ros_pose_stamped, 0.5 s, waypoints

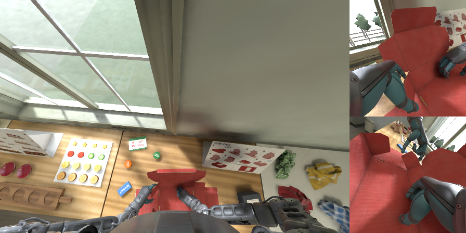R 8 -62 18, 5 -2 -100, 49 87 1, 50, tips 15 14 125, 20 79 126, 4 80 125, -12 79 121. L 31 140 72, -5 -41 -91, -97 23 -5, 48, tips 16 -3 125, 14 -90 125, 6 -43 74, -10 -41 66. Base. Head 0 69. Camera 216 0 963, 36 0 -93, 0 -100 0
right_pose: {position: {x: 0.0083, y: -0.0625, z: 0.0179}, orientation: {x: 0.253, y: 0.967, z: -0.003, w: 0.028}}
right_gripper: {position: 0.0499}
right_thumb: {thumb_x: 0.0145, thumb_y: 0.0144, thumb_z: 0.1247}
right_index: {index_x: 0.0204, index_y: 0.0785, index_z: 0.1257}
right_middle: {middle_x: 0.0041, middle_y: 0.0802, middle_z: 0.1251}
right_ring: {ring_x: -0.0115, ring_y: 0.0795, ring_z: 0.1213}
left_pose: {position: {x: 0.0305, y: 0.1396, z: 0.0724}, orientation: {x: 0.603, y: -0.768, z: 0.151, w: 0.150}}
left_gripper: {position: 0.0485}
left_thumb: {thumb_x: 0.0155, thumb_y: -0.0034, thumb_z: 0.1249}
left_index: {index_x: 0.0138, index_y: -0.0905, index_z: 0.1253}
left_middle: {middle_x: 0.0060, middle_y: -0.0434, middle_z: 0.0739}
left_ring: {ring_x: -0.0099, ring_y: -0.0406, ring_z: 0.0657}
base: {forward: 0.0000, left: 0.0000, turn_left: 0.000}
head: {pan: 0.000, tilt: 1.199}

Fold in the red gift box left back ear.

right_pose: {position: {x: 0.0082, y: -0.0720, z: 0.0045}, orientation: {x: 0.254, y: 0.967, z: -0.008, w: 0.032}}
right_gripper: {position: 0.0576}
right_thumb: {thumb_x: 0.0165, thumb_y: 0.0064, thumb_z: 0.1246}
right_index: {index_x: 0.0214, index_y: 0.0786, index_z: 0.1256}
right_middle: {middle_x: 0.0041, middle_y: 0.0803, middle_z: 0.1251}
right_ring: {ring_x: -0.0122, ring_y: 0.0810, ring_z: 0.1212}
left_pose: {position: {x: 0.0314, y: 0.0805, z: 0.0649}, orientation: {x: 0.624, y: -0.757, z: 0.184, w: 0.065}}
left_gripper: {position: 0.0480}
left_thumb: {thumb_x: 0.0159, thumb_y: -0.0029, thumb_z: 0.1247}
left_index: {index_x: 0.0158, index_y: -0.0895, index_z: 0.1253}
left_middle: {middle_x: 0.0058, middle_y: -0.0435, middle_z: 0.0736}
left_ring: {ring_x: -0.0099, ring_y: -0.0406, ring_z: 0.0658}
base: {forward: 0.0001, left: -0.0001, turn_left: 0.000}
head: {pan: 0.000, tilt: 1.198}
